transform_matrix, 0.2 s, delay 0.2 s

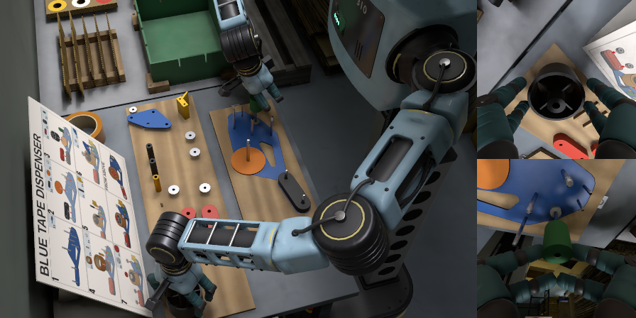R 229 -162 93, -32 -11 -94, 26 -96 2, 23, tips 19 -19 108, 19 21 110, -19 8 103, -19 -8 103. L 524 268 52, 0 0 -100, 71 -70 0, 78, tips 18 47 131, 19 -47 131, -19 -47 131, -19 47 131. Base. Camera 525 728 1063, -15 -59 -79, -97 26 -1
right matrix: 0.909 0.263 -0.324 0.229 0.240 -0.965 -0.110 -0.162 -0.342 0.022 -0.940 0.093; gripper: 0.023; thumb: 0.019 -0.019 0.108; index: 0.019 0.021 0.110; middle: -0.019 0.008 0.103; ring: -0.019 -0.008 0.103
left matrix: 0.703 0.711 -0.004 0.524 0.711 -0.703 -0.002 0.268 -0.004 -0.002 -1.000 0.052; gripper: 0.078; thumb: 0.018 0.047 0.131; index: 0.019 -0.047 0.131; middle: -0.019 -0.047 0.131; ring: -0.019 0.047 0.131
base: 0.000 0.000 0.000

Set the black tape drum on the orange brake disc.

right matrix: 0.909 0.263 -0.324 0.229 0.240 -0.965 -0.109 -0.162 -0.341 0.022 -0.940 0.073; gripper: 0.009; thumb: 0.019 -0.011 0.104; index: 0.019 0.007 0.101
left matrix: 0.703 0.711 -0.004 0.524 0.711 -0.703 -0.002 0.269 -0.004 -0.002 -1.000 0.051; gripper: 0.047; thumb: 0.018 0.032 0.131; index: 0.019 -0.034 0.131; middle: -0.019 -0.033 0.131; ring: -0.019 0.033 0.131
